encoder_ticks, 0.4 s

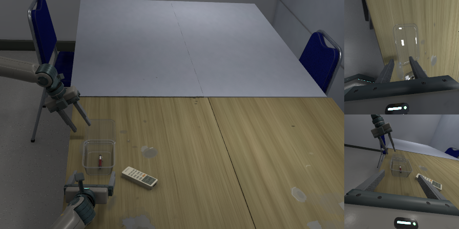R joints 28 10 -64 86 -98 27 -59, 500 242 77, 14 95 -27, 99 -13 5, 120. L joints -31 58 15 112 52 -55 102, 444 572 61, 48 -1 -88, 88 -1 48, 55. Torso joints 774. Camera 532 -1003 1141, 15 83 -54, 99 -12 8
2363,2167,1325,3026,933,2352,1377,120,1699,2711,2220,3319,2637,1422,3209,55,774

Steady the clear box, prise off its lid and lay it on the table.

2363,2167,1325,3025,933,2352,1376,120,1653,2740,2292,3366,2672,1387,3231,78,774
